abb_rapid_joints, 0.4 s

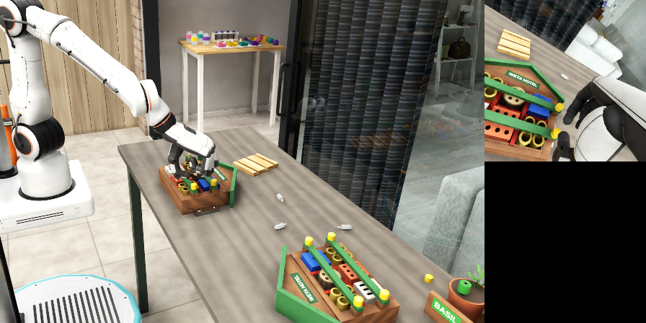R joints 50 -4 123 27 40 -72, 445 -317 111, 0 0 -100, 97 -26 0, 6, tips 24 46 154, 26 84 156, 9 62 101, -14 57 90, -31 56 81. Torso joints 453. Base. Camera 46 -1358 720, 42 79 -44, 89 -45 4
MoveAbsJ [50.2,-3.8,123.1,26.7,40.5,-72.0], vmax, fine, tool0;
g_MoveTo 5.5;
Set_thumb [24.1,46.0,154.2];
Set_index [25.7,84.1,156.4];
Set_middle [9.1,61.7,100.5];
Set_ring [-13.8,57.4,89.6];
Set_little [-30.5,56.1,80.5];
Set_torso [453.1];
Set_base [0.0,0.0,0.0];

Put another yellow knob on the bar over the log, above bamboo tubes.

MoveAbsJ [50.2,-4.1,122.4,25.5,41.6,-71.2], vmax, fine, tool0;
g_MoveTo 21.0;
Set_thumb [23.9,36.5,154.7];
Set_index [23.7,95.9,156.5];
Set_middle [9.2,61.6,104.7];
Set_ring [-13.8,57.3,94.0];
Set_little [-30.2,56.0,83.5];
Set_base [0.0,-0.1,0.0];
